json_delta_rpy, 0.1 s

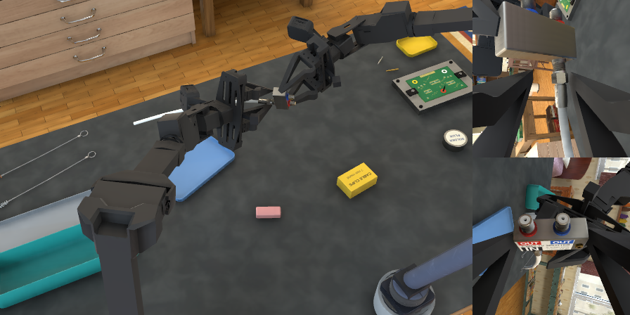R 397 9 202, -13 95 -28, -17 25 95, 54. L 419 38 187, 24 -92 -31, -26 25 -93, 30. Camera -284 455 1007, 57 -28 -77, -48 -88 -4

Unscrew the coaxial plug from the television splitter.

{"right": {"position": {"x": -0.4, "y": -0.6, "z": 0.1}, "rotation": {"roll": 4.8, "pitch": 5.2, "yaw": -0.2}, "grip": 0.67}, "left": {"position": {"x": -3.3, "y": 0.8, "z": 1.7}, "rotation": {"roll": -4.3, "pitch": -3.7, "yaw": 1.0}}}
